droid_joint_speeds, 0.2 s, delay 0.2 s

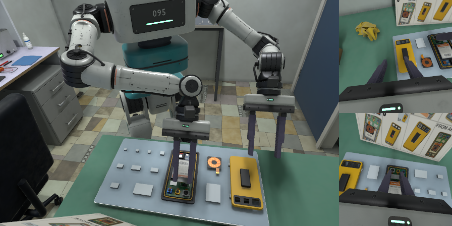R joints 83 14 -99 83 -130 87 106, 594 -103 59, 49 -30 -82, -51 -86 1, 29. L joints 52 35 -49 94 -129 69 12, 627 140 92, 53 -31 -79, -51 -86 -1, 62. Torso joints 370. Base. Camera 931 -235 585, -74 24 -62, 34 94 -6

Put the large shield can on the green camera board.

[-0.01, 0.00, 0.00, -0.02, 0.00, -0.02, -0.01, 0.80, 0.00, 0.00, 0.00, 0.00, 0.00, 0.00, 0.00, 0.52, 0.000, 0.000, 0.000, 0.00]
